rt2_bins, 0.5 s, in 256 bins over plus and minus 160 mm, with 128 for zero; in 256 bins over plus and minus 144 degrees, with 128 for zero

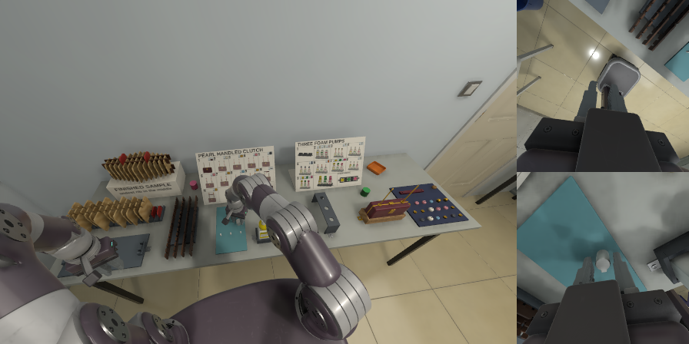R 517 -35 41, 0 0 -100, -50 -86 0, 35. L 305 363 300, 0 -1 -100, 31 -95 0, 22. Base. Camera 21 -18 915, 67 -17 -73, -24 -97 0

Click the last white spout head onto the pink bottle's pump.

0 128 128 127 128 128 128 255 128 128 128 128 128 128 195 128 128 128
